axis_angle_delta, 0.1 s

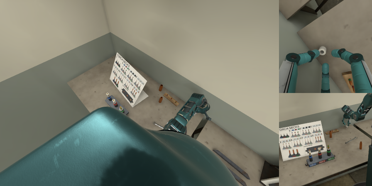R 613 -14 54, 13 2 -99, -58 81 -6, 35, tips 0 -26 152, 22 13 153, -22 13 152. Base. Camera 75 52 817, 34 40 -85, 76 -65 0

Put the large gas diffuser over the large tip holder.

position: 0.2 -0.2 -0.6; rotation: -0.20 -0.77 -0.61 0.5; gripper: 3.4; thumb: 0.0 0.0 0.0; index: -0.1 0.0 0.0; middle: 0.0 0.0 0.0
base: 0.0 0.0 0.0
